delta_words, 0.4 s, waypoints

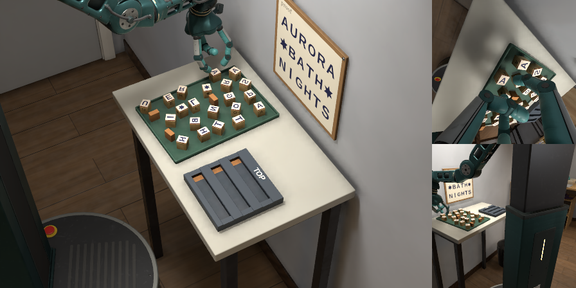R -38 1298 1455, 21 92 -33, 48 -39 -78, 40, tips 0 30 107, 24 14 152, -24 14 152. Base. Camera 1357, -2 74 67, 100 2 0

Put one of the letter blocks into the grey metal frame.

R down 6 away 4 ccw 1t500500499i500500500m500500500 B500500500
